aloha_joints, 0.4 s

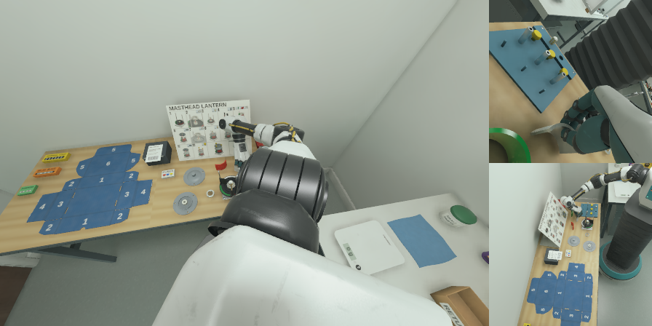R joints -5 57 70 88 -106 -154, 205 -520 854, 11 19 -98, -68 73 7, 0, tips 15 39 124, 23 53 125, 7 53 125, -10 40 61, -21 40 55. Torso joints 460. Base. Head -69 54. Camera 17 -75 1553, 22 -55 -81, -93 -37 0
[-0.083, 0.988, 1.216, 1.540, -1.844, -2.692, 0.00, 0.015, 0.039, 0.124, 0.023, 0.053, 0.125, 0.007, 0.053, 0.125, -0.010, 0.040, 0.061, -0.021, 0.040, 0.055, 0.460, 0.000, 0.000, 0.000, -1.196, 0.940]

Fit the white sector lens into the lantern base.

[-0.109, 1.020, 1.248, 1.583, -1.836, -2.673, 0.00, 0.016, 0.052, 0.119, 0.022, 0.047, 0.123, 0.005, 0.047, 0.121, -0.010, 0.041, 0.057, -0.021, 0.041, 0.053, 0.460, 0.000, 0.000, 0.000, -1.195, 0.940]
